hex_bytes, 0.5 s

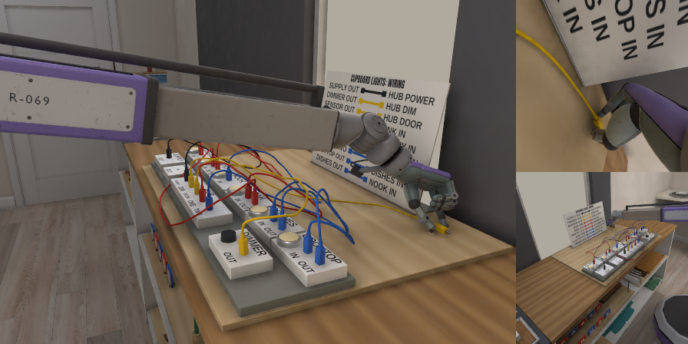R 355 347 748, 22 82 -52, 92 0 40, 5, tips 14 30 122, 16 64 122, 6 36 86, -9 31 79, -18 33 70. Base. Camera 1212, 0 30 95, 100 1 0

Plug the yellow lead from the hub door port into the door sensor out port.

81180180C7F37EF80DFED8058457FC8047F17FD800800800800800800800800800800800800
